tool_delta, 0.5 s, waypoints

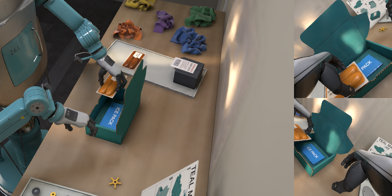R -171 877 677, 2 98 21, 100 0 -9, 59, tips 15 9 124, 21 84 126, 4 84 125. L -84 896 921, -2 100 -4, -95 -1 32, 56, tips 14 -5 125, 21 -74 126, 4 -78 125. Base. Camera 1883, 5 72 69, 100 -7 0

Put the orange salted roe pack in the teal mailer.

R500500500500500500501t500500500i500500500m500500500 L579462548501500500485t502486500i499514497m500500500 B500500500
